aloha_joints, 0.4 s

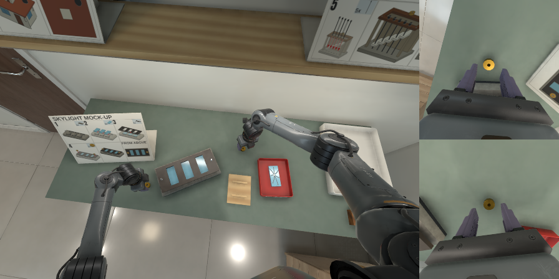R joints 41 33 -68 52 -57 -25 -85, 479 -326 58, 0 0 -100, -3 -100 0, 52. L joints 22 17 -25 57 -54 -60 -28, 475 228 59, 0 0 -100, 99 -13 0, 52. Torso joints 666. Base. Camera 215 -21 975, 37 -14 -92, -36 -93 0
[0.391, 0.289, -0.440, 0.993, -0.948, -1.055, -0.492, 0.55, 0.718, 0.581, -1.186, 0.912, -0.995, -0.430, -1.483, 0.55, 0.666, 0.000, 0.000, 0.000]

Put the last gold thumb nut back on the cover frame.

[0.407, 0.276, -0.484, 0.896, -0.835, -0.992, -0.529, 0.55, 0.718, 0.519, -1.216, 0.782, -0.933, -0.387, -1.562, 0.55, 0.666, 0.000, 0.000, 0.000]
